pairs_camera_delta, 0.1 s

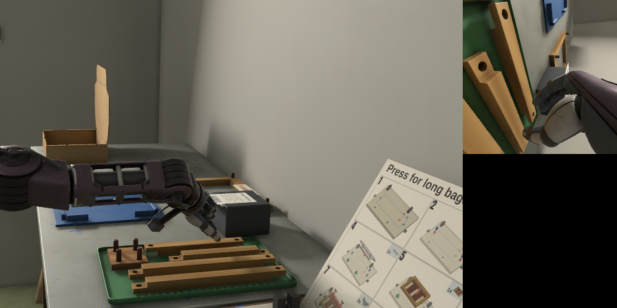R -39 160 1173, 59 72 37, -30 -22 93, 29, tips 12 18 105, 20 61 105, 5 60 105, -9 34 56, -18 33 50. Base. Camera 474, 5 -97 -22

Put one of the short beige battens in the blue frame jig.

position x=+10 y=+27 z=+6 rotation rx=-0.5 ry=-0.1 rz=+0.1 grip=+1 thumb thumb_x=+0 thumb_y=+0 thumb_z=+0 middle middle_x=+0 middle_y=+0 middle_z=+0 little little_x=+0 little_y=+0 little_z=+0
